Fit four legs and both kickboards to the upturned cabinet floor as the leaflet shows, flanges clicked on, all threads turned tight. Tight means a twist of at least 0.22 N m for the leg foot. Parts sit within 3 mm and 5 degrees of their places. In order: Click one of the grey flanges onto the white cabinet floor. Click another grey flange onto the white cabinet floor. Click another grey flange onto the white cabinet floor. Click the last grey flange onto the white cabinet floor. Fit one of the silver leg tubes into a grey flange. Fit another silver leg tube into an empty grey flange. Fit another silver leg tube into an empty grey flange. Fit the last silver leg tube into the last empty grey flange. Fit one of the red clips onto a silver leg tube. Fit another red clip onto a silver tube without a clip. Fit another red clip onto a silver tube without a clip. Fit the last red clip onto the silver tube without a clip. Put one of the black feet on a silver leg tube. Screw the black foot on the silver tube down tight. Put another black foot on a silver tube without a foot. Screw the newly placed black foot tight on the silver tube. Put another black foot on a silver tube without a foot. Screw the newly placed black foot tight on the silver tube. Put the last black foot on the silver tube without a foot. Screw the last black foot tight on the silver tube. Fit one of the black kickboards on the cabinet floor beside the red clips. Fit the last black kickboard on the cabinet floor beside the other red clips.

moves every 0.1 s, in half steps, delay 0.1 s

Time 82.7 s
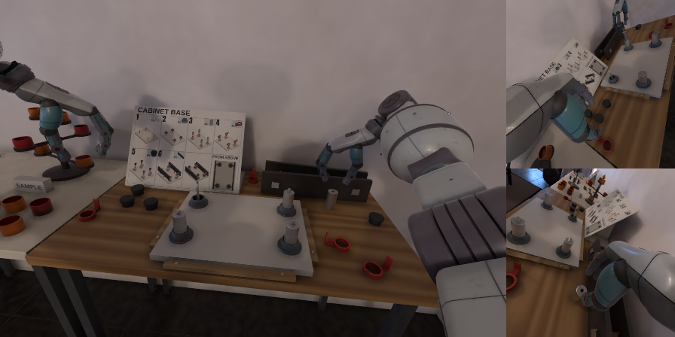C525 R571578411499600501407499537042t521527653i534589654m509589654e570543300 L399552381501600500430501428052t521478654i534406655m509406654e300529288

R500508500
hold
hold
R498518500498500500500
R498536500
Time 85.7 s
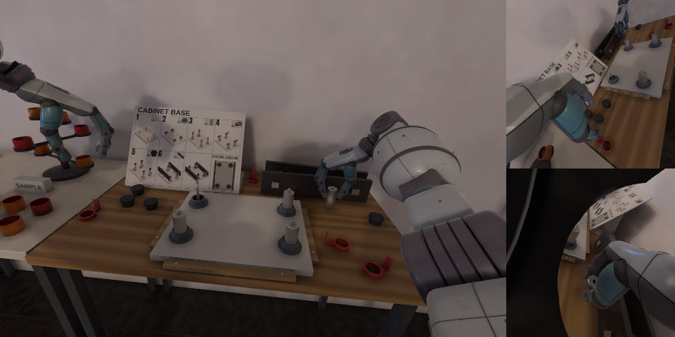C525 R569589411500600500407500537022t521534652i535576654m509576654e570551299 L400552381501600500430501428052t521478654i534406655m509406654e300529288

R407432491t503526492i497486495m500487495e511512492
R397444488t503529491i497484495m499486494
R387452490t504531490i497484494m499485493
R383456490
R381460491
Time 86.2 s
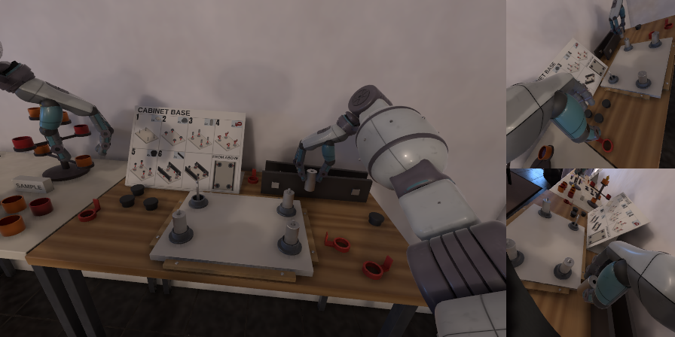C525 R547574409501600500407501537021t521534653i535575655m509576654e571554297 L400552381501600500430501428052t521478654i534406655m509406654e300529288

R383466490
R381472491e472506517
R379474489
R379476489
R379478489498498502500
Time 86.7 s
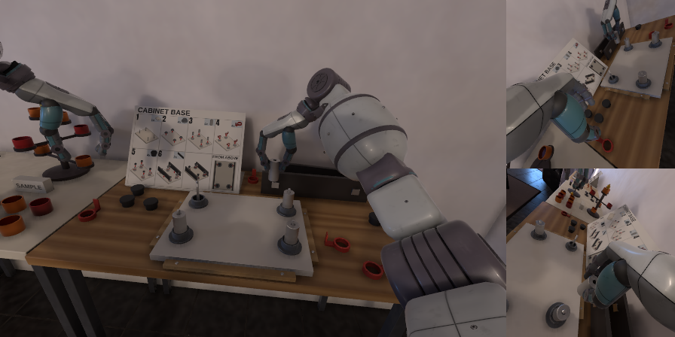C525 R517566406501600500407501537021t521534653i535575654m509576654e565556301 L400552381501600500430501428052t521478654i534406655m509406654e300530288

R379482489
R377486489
R377490489e453502520
R379494491e451500520
R387500490e450502518
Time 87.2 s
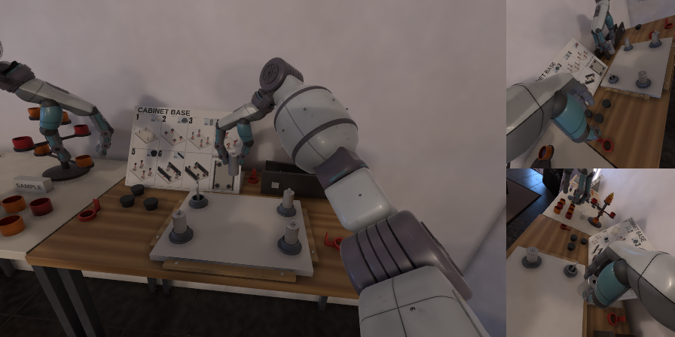C525 R485562404500600499407500537021t521534653i535575654m509576654e552557307 L400552381501600500430501428052t521478654i534406655m509406654e300530288

R397508490
R426516494
R453522495
R480516499
R494506499
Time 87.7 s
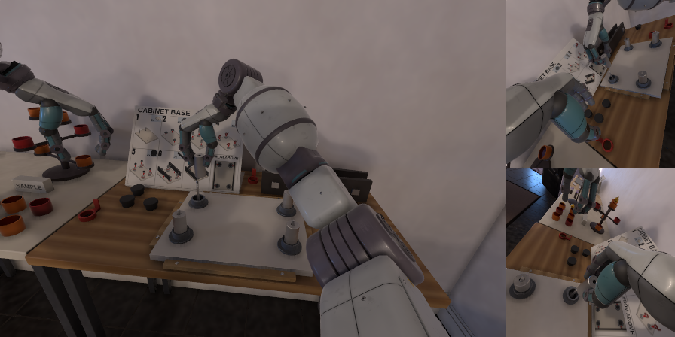C525 R463564402500600499407501537021t521534653i535575654m509576654e542559310 L399552381501600500430501428052t521478654i534406655m509406654e300529288

hold
hold
hold
R496504503
R493508505
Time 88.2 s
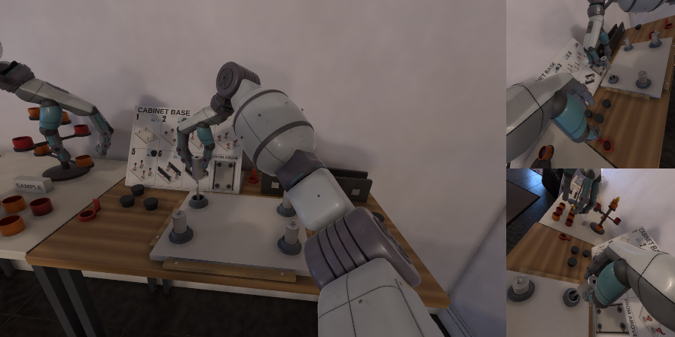C525 R462565402500600500407500537021t521534653i535575654m509576654e542560310 L400552381501600500430501428052t521478654i534406655m509406654e300529288

R492508503t506531489
hold
hold
hold
hold
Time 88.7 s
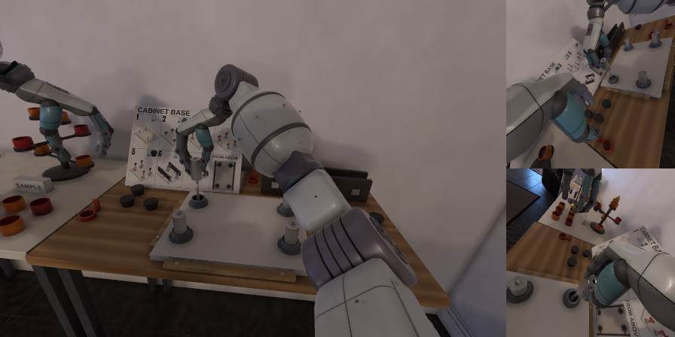C525 R461566402500600500407500537021t522534653i535576655m509576654e541560310 L400552381501600500430501428052t521478654i534406655m509406654e300529288

R502502500
R502506500500500502500
R502510500
R500510502
R500510502
R498510500
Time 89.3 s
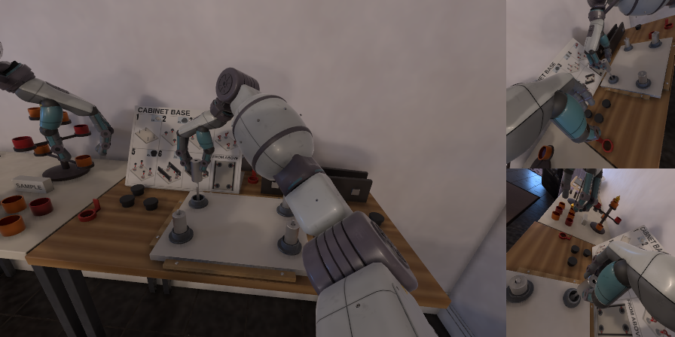C525 R462568402499600500407499537021t523534653i535576655m509576654e541562309 L400552381501600500430501428052t521478654i534406655m509406654e300529288

R500512500
R500508500t504530490i496483494
hold
hold
R500516498
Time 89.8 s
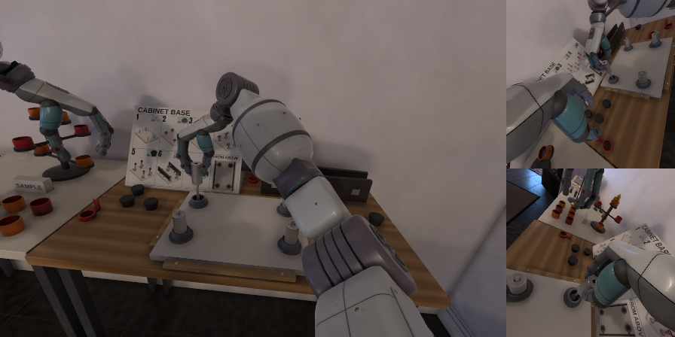C525 R461570402499600500407499537021t522534653i534576655m509576654e541563309 L400552381501600500430501428052t521478654i534406655m509406654e300529288

R500534498
R502554500
R502558502
R502558500
R500550500
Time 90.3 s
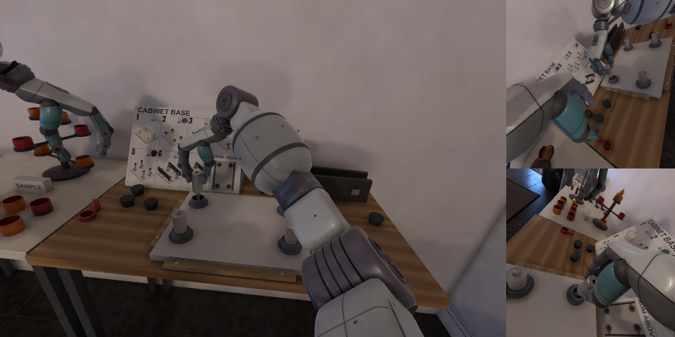C525 R462580402499600500407499536022t522534653i534576655m509576654e541568307 L400552381501600500430501428052t521478654i534406655m509406654e300529288

R500538500e507516493
R500528500
R500512500
hold
Rt503530490
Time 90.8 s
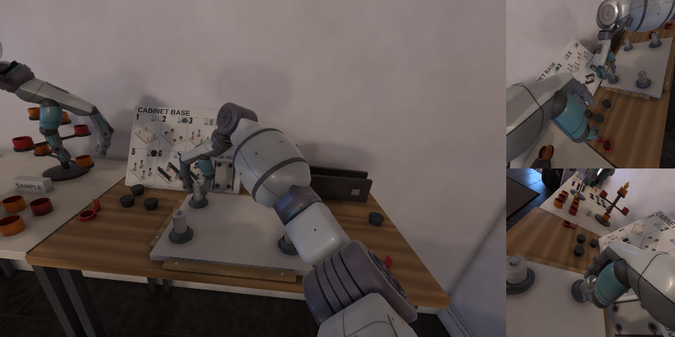C525 R462588402499600500407499537022t523534653i534576655m509576654e542573306 L400552381501600500430501428052t521478654i534406655m509406654e300530288

hold
hold
R500500500
hold
hold
hold
R500500500
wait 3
Rt501521494i498488496m499490496
Rt500506499i499496499m500497499
Rt500499500i500501500m500501500
hold
Rt501500500i500501500m500501500
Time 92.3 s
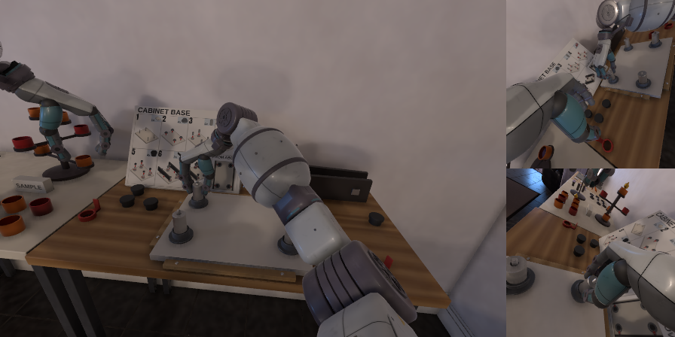C525 R462588402499600500407499536024t522532653i534577655m509577654e542573306 L400552381501600500430501428052t521478654i534406655m509406654e300530288

Ri500501500
Rt500497500i500503500m500503500
Rt500495500i499508500m500508500
Rt499496500i499507500m500508500
Rt499500500i500504500m500504500
Rt499503500
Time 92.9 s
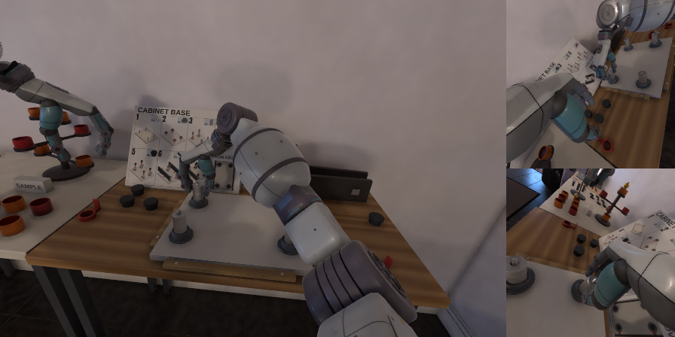C525 R462588402499600500407499536037t522528653i533585655m509585654e542573306 L400552381501600500430501428052t521478654i534406655m509406654e300530288

Ri500499500
Rt500502500
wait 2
R500478500
R502452500500502500500
R517422493502506500500
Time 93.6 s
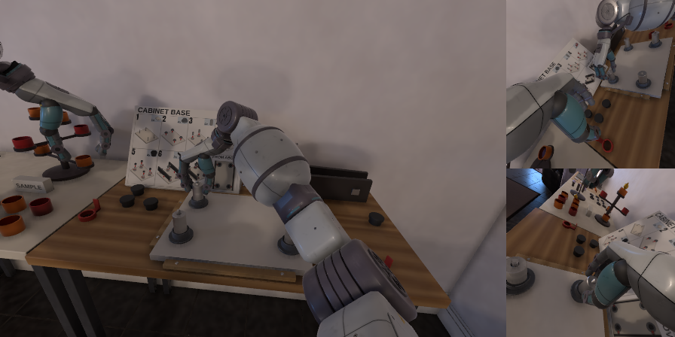C525 R462585402499600500407499537034t521531653i533585655m509585654e542572306 L400552381501600500430501428052t521478654i534406655m509406654e300530288

R538414484500512500500t500498500i500502500m500502500
R575428474500524500500t500495500i500505500m500505500
R603460463500534500500t500492500i500508500m500508500
R623490458500540500500e608524442
R625502456498542500500
